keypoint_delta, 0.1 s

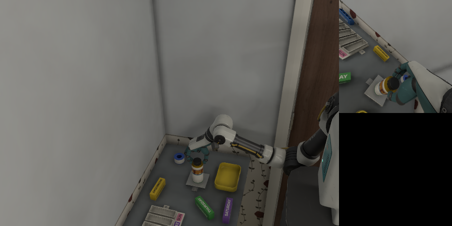R 54 1004 1065, 0 100 0, -97 0 23, 43, tips 15 18 124, 24 75 125, 6 76 125, -10 40 66, -22 39 59. Base. Camera 1932, -4 57 82, 100 7 0

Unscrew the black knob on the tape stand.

R499500500482500475520501527t500500500i500500500m500500500r500500500l500500500 B500500500
